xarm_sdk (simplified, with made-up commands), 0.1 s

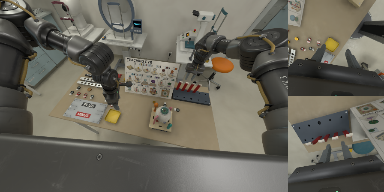R 665 -307 1032, 0 0 -100, 13 99 0, 33. L 378 175 1098, -1 0 -100, -99 -15 1, 63. Base. Camera 120 5 1581, 54 4 -84, 7 -100 0
right.set_servo_cartesian([664.7, -306.9, 1031.7, -179.9, 0.0, 172.3])
right.set_gripper_position(256)
left.set_servo_cartesian([377.9, 175.3, 1098.0, 179.7, 0.1, -81.6])
left.set_gripper_position(491)
base.move(0.0, 0.0, 0.0)

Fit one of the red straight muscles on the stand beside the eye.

right.set_servo_cartesian([664.9, -306.9, 1020.0, -179.9, 0.0, 172.3])
left.set_servo_cartesian([377.8, 175.4, 1098.0, 179.7, 0.1, -81.6])
left.set_gripper_position(495)
